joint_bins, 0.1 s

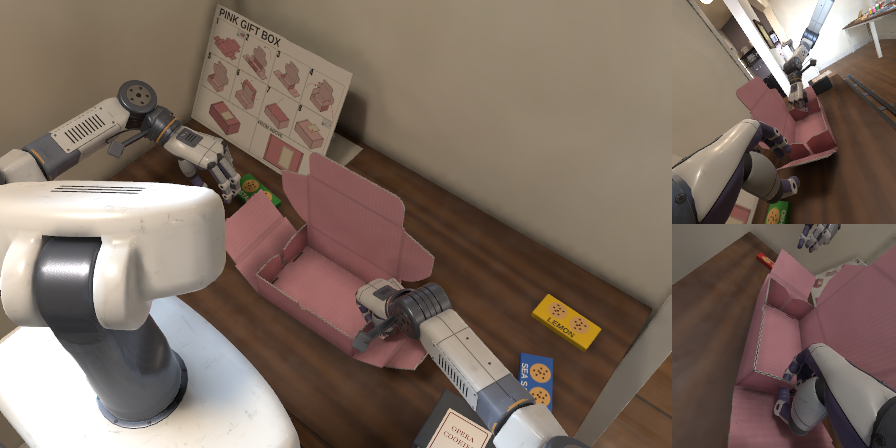R joints 56 23 -87 93 59 -43 -4, 467 62 793, 2 1 -100, 26 96 2, 0, tips 16 36 106, 19 51 108, 6 45 63, -10 43 56, -22 42 51. L joints 0 68 -4 82 128 -79 -84, 431 422 914, 3 -38 -93, -34 87 -36, 34, tips 15 -20 125, 24 -70 126, 6 -70 125, -10 -40 66, -22 -39 59. Torso joints 724. Base. Camera -14 -301 1866, 45 42 -79, 67 -74 -1

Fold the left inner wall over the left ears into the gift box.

128 128 128 128 128 128 128 0 128 128 128 128 128 128 128 128 128 128 128 128 128 128 128 130 124 127 122 127 125 123 67 128 122 127 128 131 127 128 131 127 127 128 127 128 128 128 128 128 128 128
